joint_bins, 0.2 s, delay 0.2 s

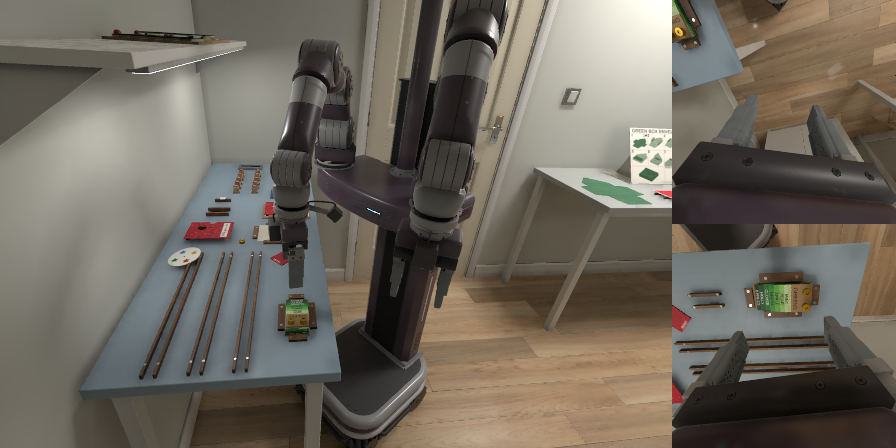R joints -37 31 25 78 0 45 64, 419 85 150, 0 0 -100, 45 89 0, 94. L joints 29 0 33 104 0 42 0, 349 349 220, 1 0 -100, -49 87 -1, 62. Torso joints 724. Base. Camera 765 575 586, -61 -64 -48, -74 67 6

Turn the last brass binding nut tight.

done
